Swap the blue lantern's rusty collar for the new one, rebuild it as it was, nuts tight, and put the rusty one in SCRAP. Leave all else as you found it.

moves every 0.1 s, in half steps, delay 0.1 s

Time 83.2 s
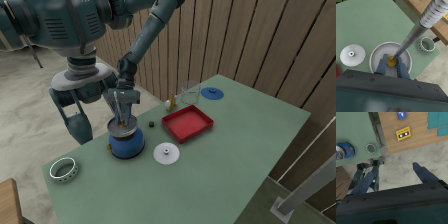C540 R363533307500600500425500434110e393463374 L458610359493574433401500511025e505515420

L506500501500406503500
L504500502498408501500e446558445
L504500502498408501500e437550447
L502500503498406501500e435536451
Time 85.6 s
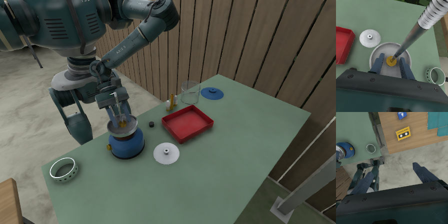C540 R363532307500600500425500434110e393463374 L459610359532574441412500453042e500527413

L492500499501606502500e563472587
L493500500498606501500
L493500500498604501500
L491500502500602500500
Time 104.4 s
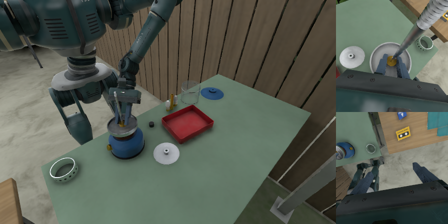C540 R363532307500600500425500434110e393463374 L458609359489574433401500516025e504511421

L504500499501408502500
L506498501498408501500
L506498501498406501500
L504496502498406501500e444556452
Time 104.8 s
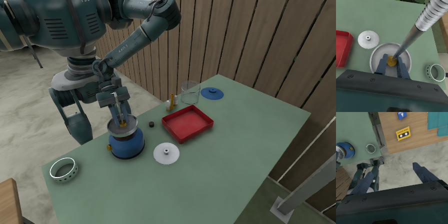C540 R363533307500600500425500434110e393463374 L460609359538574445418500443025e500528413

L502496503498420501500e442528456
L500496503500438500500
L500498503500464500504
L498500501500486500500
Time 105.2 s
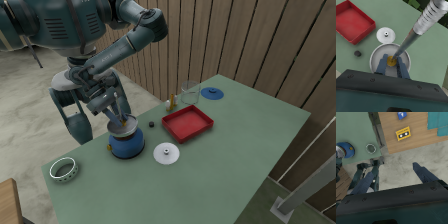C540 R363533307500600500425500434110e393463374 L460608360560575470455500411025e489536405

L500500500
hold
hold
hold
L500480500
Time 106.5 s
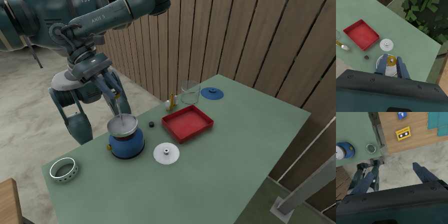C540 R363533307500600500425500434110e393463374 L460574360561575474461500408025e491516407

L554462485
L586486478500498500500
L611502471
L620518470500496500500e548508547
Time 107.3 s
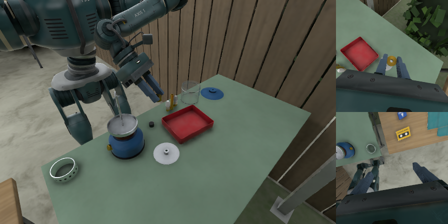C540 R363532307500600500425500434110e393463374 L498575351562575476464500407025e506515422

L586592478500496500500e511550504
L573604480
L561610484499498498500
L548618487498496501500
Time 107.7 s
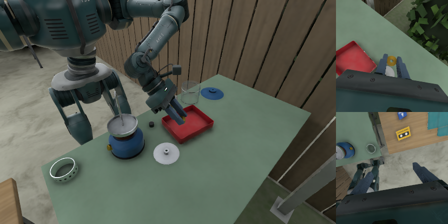C540 R363533307500600500425500434110e393463374 L514591346562575477466500406025e509526423

L536622488e482570483
L524626492500498500500e473574478
L516628495e467578480
L508622497e463578481
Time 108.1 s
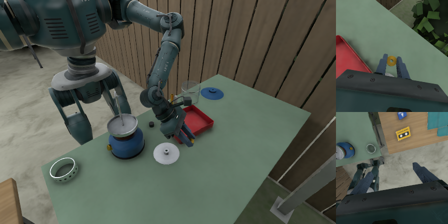C540 R363533307500600500425500434110e393463374 L524620344563575479469500405025e505541420

L502604496497498500500e460568483
L496578498e465554487
L494550499e476534495
L497524500e488516497
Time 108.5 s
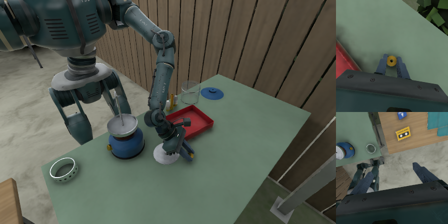C540 R363532307500600500425500434110e393463374 L525639344564574480470500405025e498555417

hold
hold
hold
L497502500501500502510
L497502500500500500509
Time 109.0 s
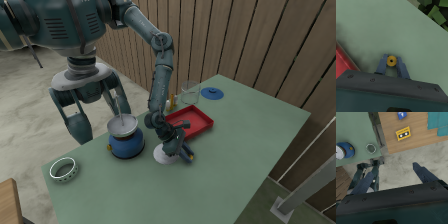C540 R363533307500600500425500434110e393463374 L525641344564574479470500405025e496557416

hold
hold
L500496500500500500508
L500486500
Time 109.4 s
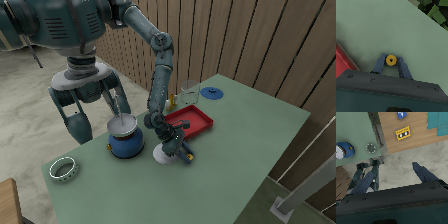C540 R363533307500600500425500434110e393463374 L525641344564574479470500405034e496557416

L502470499
L502454499
L500440513501504502533
L498430534501512502500e559436545
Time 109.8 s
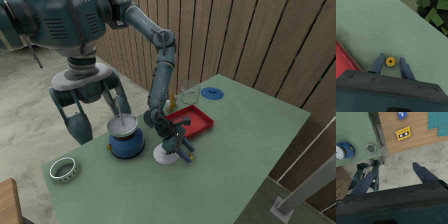C540 R363533307500600500425500434110e393463374 L525636344564574479470500405042e499554417

L495430564500520500500e573428570
L489436588500528500500e575430593
L478442604500534500500e570438613
L468446610500540500500e556442618
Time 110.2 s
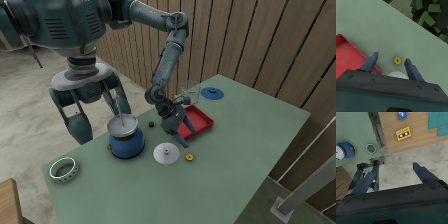C540 R363533307500600500425500434110e393463374 L524623353561575472459499409073e513540431

L451450605500544500500e543458623
L435452597501546502500e530480626
L417454580503546500500
L399458559500548500500e507502582
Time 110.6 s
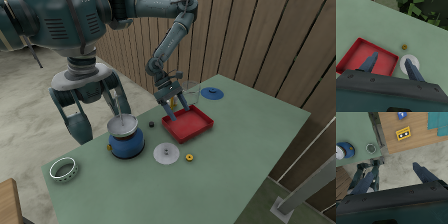C540 R363532307500600500425500434110e393463374 L514610377548574453431499427075e523531457

L381464532500548500500
L372472504500546500500
L371480475500544500500
L375488454500542500500e489500406
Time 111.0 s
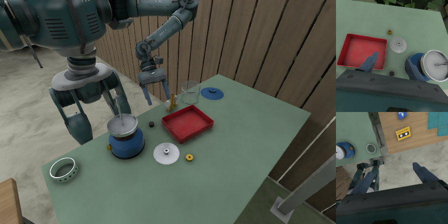C540 R363532307500600500425500434110e393463374 L490602385530574440411500455075e524531465

L384494442500538500500e477500390
L395502434500532500500e467502387
L415510441501524502500
L444516459501514502500
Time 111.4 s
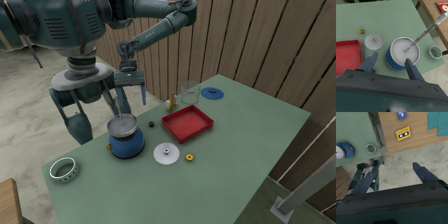C540 R363532307500600500425500434110e393463374 L465600373513574434402500481075e519532443

L472514479500508500500
hold
hold
hold
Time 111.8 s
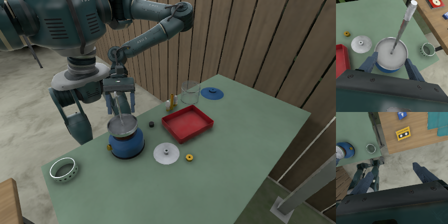C540 R363533307500600500425500434110e393463374 L457603367508574434401500488075e516534435

hold
L502504486
L506510471500500503500
L505520461
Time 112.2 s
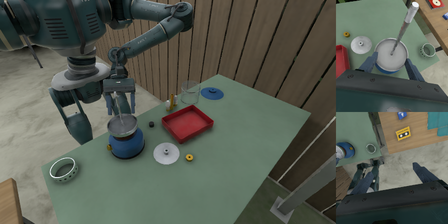C540 R363532307500600500425500434110e393463374 L458603365508574434401500488075e515535434

L505528461
L504528475
L501524492e493512490
L500514500
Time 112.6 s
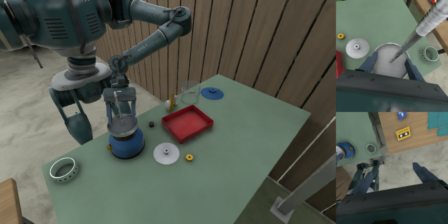C540 R363533307500600500425500434110e393463374 L459609359507574434401499488075e514538432

L500506500499500498515
hold
hold
hold
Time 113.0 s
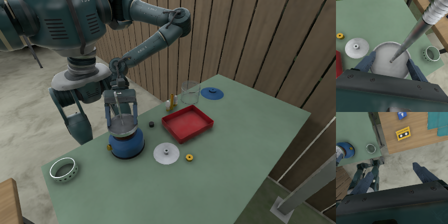C540 R363532307500600500425500434110e393463374 L459610359508574433401500488087e513539431

L500496500
L500478500
L500454500
L500420500e506442505
L500396500e503422508
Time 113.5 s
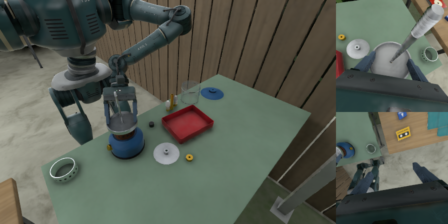C540 R363533307500600500425500434110e393463374 L459606359508574433401499488088e514536431

L499384498e502412513
L500384500e500414520
L500386500e499420526
L504392502e493428528
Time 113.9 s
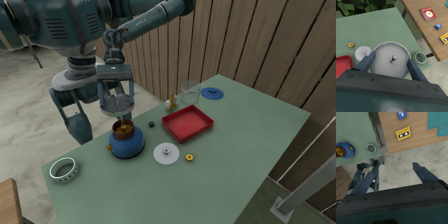C540 R363533307500600500425500434110e393463374 L459582359507574433401499488088e514518434

L523416510500496500500e505448544
L548448524500490500500e515470559
L582480539500484500500e528496584
L609504551500480500500e534514607
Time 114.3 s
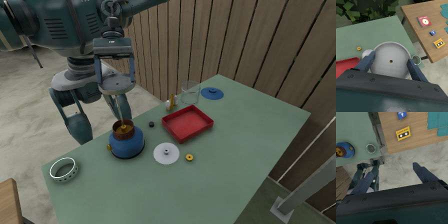C540 R363533307500600500425500434110e393463374 L463565362509574433401499485088e516507443

L620520560500478500500
L620530560500474500500
L617538559500472500500
L619540558500470500500e502534596
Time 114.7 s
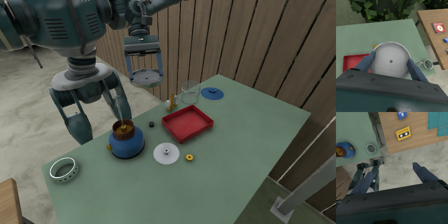C540 R363532307500600500425500434110e393463374 L487568373520574436405499470088e522513467

L617544559502468499500
L616544558502466499500
L615550559500466500500
L615550559500464500500
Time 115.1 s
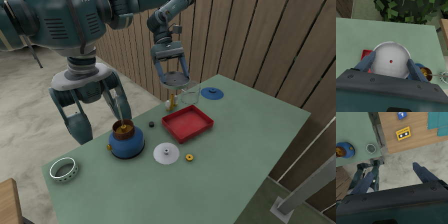C540 R363532307500600500425500434110e393463374 L512577386534574442414499449088e521521485

L615552559500464500500e488522544
L613554557500464500500e490516530
L612556558500464500500e492516523
L610556560502464499500e496520515
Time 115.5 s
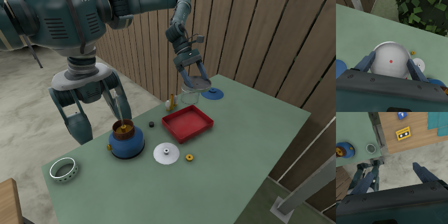C540 R363533307500600500425500434110e393463374 L536588398547574452430499428088e519526496

L607558559502464499500e499516506
L606560558500466500500e502512493
L607564555499468498500e508510484
L605566556499468498500
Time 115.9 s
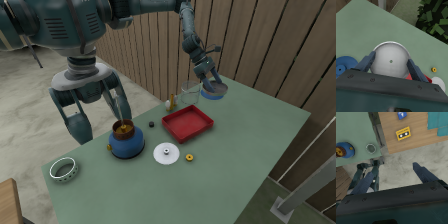C540 R363532307500600500425500434110e393463374 L557599409557575465448499414088e518530497

L602568556500470500500
L598572554500472500500
L593578550500474500500
L587584545500478500500
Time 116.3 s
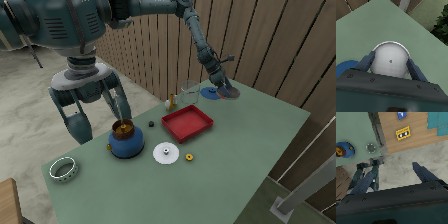C540 R363532307500600500425500434110e393463374 L582616423564574480471499404088e521534491

L569588535500482500500e510548430
L549586525500486500500e504550432
L526566511500492500500
L507546502
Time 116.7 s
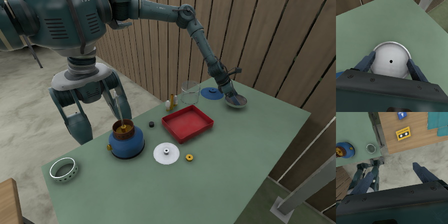C540 R363532307500600500425500434110e393463374 L597634431566574489485499401088e522543477

L498522497
hold
hold
hold
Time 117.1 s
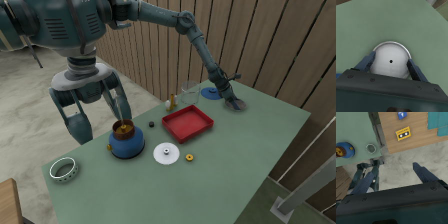C540 R363532307500600500425500434110e393463374 L598640432566574490486499401088e522548474

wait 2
L500500500500500500490
hold
L500502500
hold
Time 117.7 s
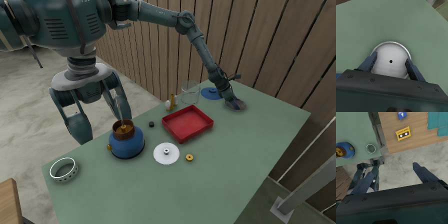C540 R363533307500600500425500434110e393463374 L598640431566574490486499401078e522548474

L500496500500500500497
L500486500
L500470500
L499454498
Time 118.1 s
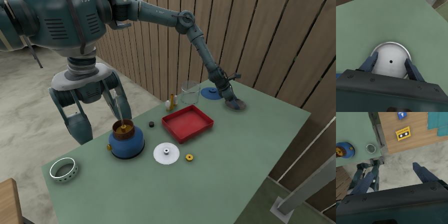C540 R363533307500600500425500434110e393463374 L598639432566574490486499401075e522547474

L489432496500502500527
L471410484500510500500
L443404471500518500500
L413416458500524500500
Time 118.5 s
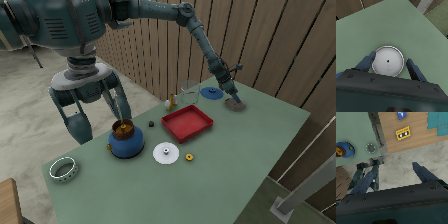C540 R363533307500600500425500434110e393463374 L595625430566574488483499401090e522539483

L393430448500528500500
L383444445500530500500
L379454443500532500500
L375462441500534500500
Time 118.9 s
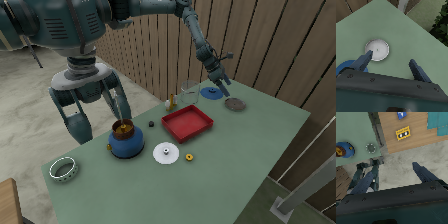C540 R363533307500600500425500434110e393463374 L574609420562574476465499406102e519533496

L373470438500536500500
L370476438500538500500e504494492
L371480439500540500500e507492482
L370482438498540501500e511494474
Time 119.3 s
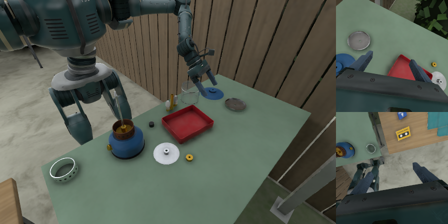C540 R363532307500600500425500434110e393463374 L548602407555574461442500419102e518532498

L367486440500540503500e513498460
L370488440501540502500e516498448
L369492439500540500500e517502432
L367496440500538500500e518504421
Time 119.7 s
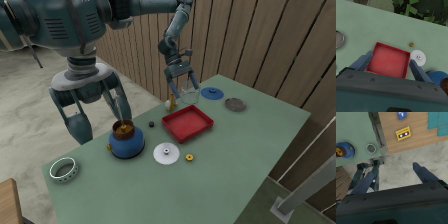C540 R363532307500600500425500434110e393463374 L520599395541574447421499439102e521531490

L368500442500536500500e513508405
L368504442500536500500e508512394
L367510443500534503500e499518386
L369516443500530503500e490524380
